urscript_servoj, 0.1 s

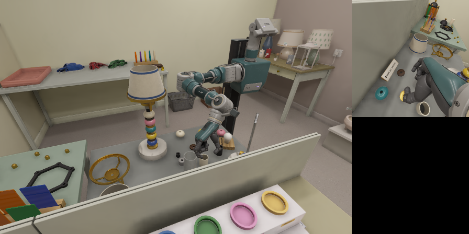R joints 103 76 -102 90 52 -76 112, 582 -528 157, 41 5 -91, 10 -100 -1, 31, tips 15 15 110, 15 79 112, 6 44 74, -10 41 65, -21 39 59. Torso joints 531. Base. Camera 1045 -791 659, -83 22 -52, 27 96 -1
servoj([1.7914, 1.3193, -1.7819, 1.5712, 0.9073, -1.3344, 1.9533])
rq_move(172)
set_thumb([0.015, 0.015, 0.110])
set_index([0.015, 0.079, 0.112])
set_middle([0.006, 0.044, 0.074])
set_ring([-0.010, 0.041, 0.065])
set_little([-0.021, 0.039, 0.059])
set_torso([0.531])
set_base([0.000, 0.000, 0.0000])

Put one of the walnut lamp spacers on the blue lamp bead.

servoj([1.7790, 1.1901, -1.8342, 1.2785, 0.9622, -1.2203, 1.8775])
rq_move(168)
set_thumb([0.015, 0.013, 0.110])
set_index([0.015, 0.081, 0.111])
set_ring([-0.010, 0.041, 0.066])
set_little([-0.021, 0.039, 0.060])
set_base([0.000, 0.000, 0.0002])
